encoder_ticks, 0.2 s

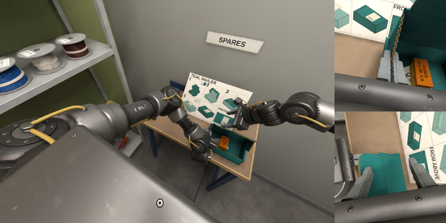R joints 87 22 -101 93 -44 -6 -118, 595 -23 258, 24 50 -83, 96 2 29, 68. L joints 69 -1 -126 87 -38 -87 -17, 570 24 119, 92 1 -38, 1 -100 -1, 2. Torso joints 930. Base. Camera 115 40 771, 54 34 -77, 53 -85 0
3042,2301,902,3107,1543,1977,709,68,2828,2040,615,3041,1621,1056,1860,2,930,0,0,2048

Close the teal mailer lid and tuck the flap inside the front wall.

3037,2304,900,3117,1545,1967,713,68,2828,2041,620,3039,1619,1062,1856,3,930,0,0,2048
